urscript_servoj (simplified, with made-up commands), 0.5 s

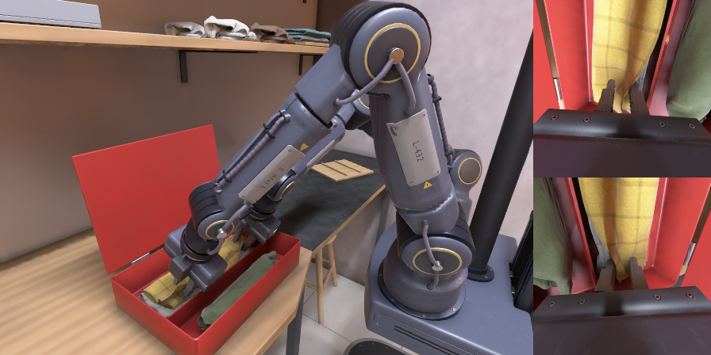R joints -44 74 27 64 -68 73 -2, 445 246 46, 44 -10 -89, 90 4 44, 21. L joints 17 18 -22 110 23 23 -149, 446 429 47, 44 -4 -90, -90 -1 -44, 21. Torso joints 442. Base. Camera 56 736 471, 51 -77 -38, -83 -56 2
right: servoj([-0.7727, 1.2942, 0.4760, 1.1182, -1.1928, 1.2655, -0.0327])
right: rq_move(206)
left: servoj([0.2981, 0.3229, -0.3765, 1.9187, 0.3998, 0.3982, -2.6066])
left: rq_move(207)
set_torso([0.442])
set_base([0.000, 0.000, 0.0000])

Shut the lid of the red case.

right: servoj([-0.7829, 1.2435, 0.5130, 1.1301, -1.1775, 1.3180, -0.0382])
right: rq_move(199)
left: servoj([0.2267, 0.2316, -0.4380, 1.9307, 0.3001, 0.4689, -2.5131])
set_base([0.000, 0.000, 0.0001])
